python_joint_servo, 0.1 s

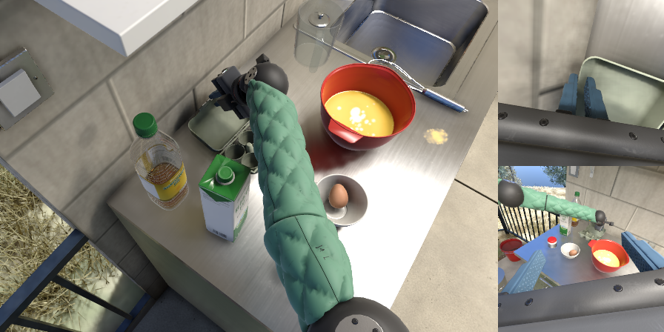R joints 42 21 -16 115 -98 75 -43, 764 -51 1359, 26 93 -26, 92 -16 36, 110. L joints 71 27 -76 31 -141 52 -26, 1154 549 965, 51 44 -74, -53 -51 -67, 12. Torso joints 840. Camera 565 592 1677, 48 -11 -87, -16 -99 4
right.servo_j([0.727, 0.366, -0.275, 2.003, -1.713, 1.302, -0.746])
right.gripper.move(0.110)
left.servo_j([1.245, 0.465, -1.327, 0.545, -2.457, 0.901, -0.454])
left.gripper.move(0.012)
torso.move(0.840)

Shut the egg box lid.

left.servo_j([1.247, 0.485, -1.330, 0.588, -2.463, 0.921, -0.437])
left.gripper.move(0.010)
